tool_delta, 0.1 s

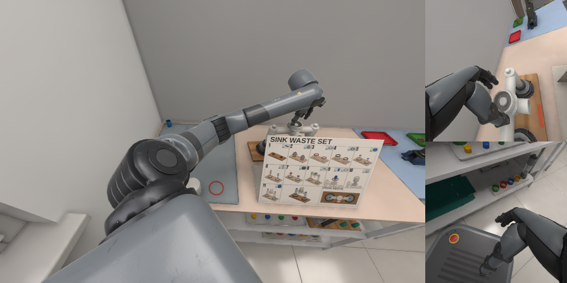R 152 987 -51, -52 85 8, 78 43 46, 96, tips 17 -13 122, 29 106 123, 6 107 125, -18 107 121. L 410 408 546, 0 100 -1, -81 0 -59, 75, tips 17 -1 123, 28 -92 125, 6 -93 125, -13 -40 67. Base. Head 54 46. Camera 1465, 0 72 70, 100 0 0

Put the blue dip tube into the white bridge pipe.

R500500500t500500500i500500500m500500500r500500500 L498502495500500500499t500498500i500500500m500500500r500500500 B500500500 E499500
